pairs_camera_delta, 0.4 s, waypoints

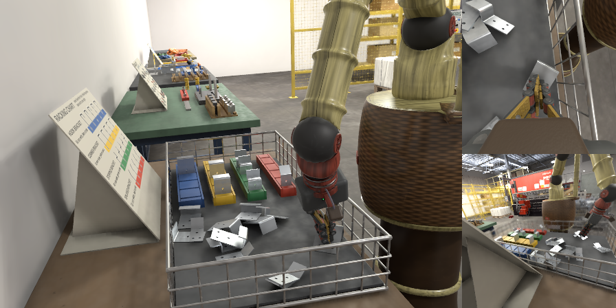R 211 179 862, 22 74 64, 96 -28 -1, 0. Base. Camera 500, -6 -95 -31

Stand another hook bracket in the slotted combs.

position x=-22 y=+1 z=+12 rotation rx=-0.5 ry=-4.8 rz=-1.5 grip=+1 | base forward=+0 left=+0 turn_left=+0.0
